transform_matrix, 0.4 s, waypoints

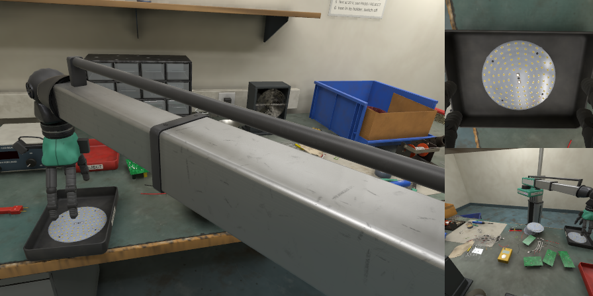R 235 970 93, 0 0 -100, 73 69 0, 126, tips 19 -74 147, 18 74 147, -18 73 147, -18 -74 147. Camera -85 409 496, 79 43 -43, 50 -86 5
matrix: -0.685 0.728 -0.001 0.235 0.728 0.685 -0.001 0.970 0.000 -0.001 -1.000 0.093; gripper: 0.126; thumb: 0.019 -0.074 0.147; index: 0.018 0.074 0.147; middle: -0.018 0.073 0.147; ring: -0.018 -0.074 0.147

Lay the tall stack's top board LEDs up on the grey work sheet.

matrix: -0.900 0.435 0.000 0.269 0.435 0.900 -0.001 0.934 0.000 -0.001 -1.000 0.093; thumb: 0.019 -0.073 0.147; index: 0.018 0.074 0.146; middle: -0.018 0.074 0.147; ring: -0.018 -0.073 0.147
